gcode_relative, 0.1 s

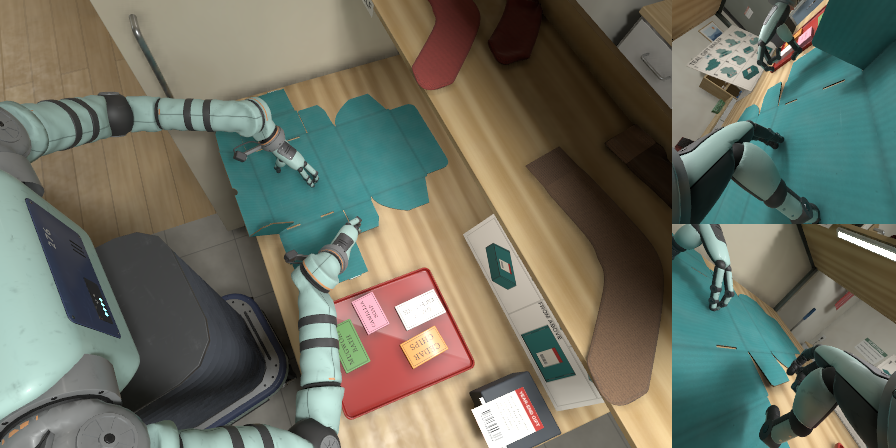R 502 -53 39, 29 14 -95, 87 36 32, 30, tips 13 10 91, 13 68 92, 5 36 63. L 486 173 13, 2 -1 -100, -57 82 -2, 81, tips 13 9 103, 18 -89 104, 4 -89 105. Base. Camera 281 -315 912, 23 33 -92, 85 -53 2

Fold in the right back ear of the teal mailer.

T1 G91 G1 X21.0 Y1.8 Z-0.1 A0.7 B-2.3 C3.2 S29.9
T2 G91 G1 X0.0 Y0.0 Z0.0 A0.0 B0.0 C0.0 S70.4
